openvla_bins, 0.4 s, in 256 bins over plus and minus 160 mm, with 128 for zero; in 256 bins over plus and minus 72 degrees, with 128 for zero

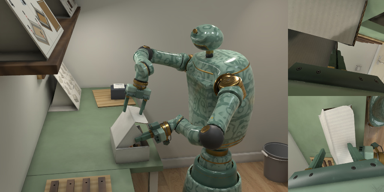R -53 70 1472, -26 93 26, 94 18 29, 70. L -30 195 1408, -94 31 -16, 27 36 -90, 2. Base. Camera 766, 2 -94 -33

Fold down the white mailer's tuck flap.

121 144 132 128 128 128 151 128 128 128 128 128 128 0 128 128 128
